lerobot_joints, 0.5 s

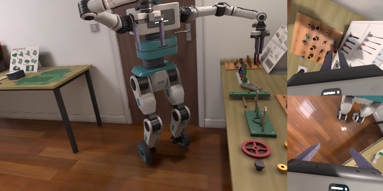R joints 121 50 -98 113 -66 97 -117, 388 -209 1076, 0 0 -100, 0 100 0, 128. L joints 50 90 -72 52 104 -73 -51, 277 750 833, 0 0 -100, 19 98 0, 24. Torso joints 360. Base. Camera 1389 -687 1264, -86 34 -39, 42 90 -13
{"right_j1.pos": 120.5, "right_j2.pos": 49.9, "right_j3.pos": -98.0, "right_j4.pos": 112.8, "right_j5.pos": -66.0, "right_j6.pos": 96.7, "right_j7.pos": -117.0, "right_grip.pos": 100, "left_j1.pos": 50.2, "left_j2.pos": 89.8, "left_j3.pos": -72.3, "left_j4.pos": 52.1, "left_j5.pos": 103.9, "left_j6.pos": -72.8, "left_j7.pos": -50.9, "left_grip.pos": 18, "t1.pos": 360.1, "forward.pos": 0.0, "left.pos": 0.0, "turn_left.pos": 0.0}

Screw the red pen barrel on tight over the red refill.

{"right_j1.pos": 120.5, "right_j2.pos": 49.9, "right_j3.pos": -98.0, "right_j4.pos": 112.8, "right_j5.pos": -66.0, "right_j6.pos": 96.7, "right_j7.pos": -117.0, "right_grip.pos": 100, "left_j1.pos": 47.9, "left_j2.pos": 87.9, "left_j3.pos": -73.8, "left_j4.pos": 50.1, "left_j5.pos": 106.1, "left_j6.pos": -69.7, "left_j7.pos": -52.0, "left_grip.pos": 18, "t1.pos": 360.1, "forward.pos": -0.2, "left.pos": -0.1, "turn_left.pos": 0.0}
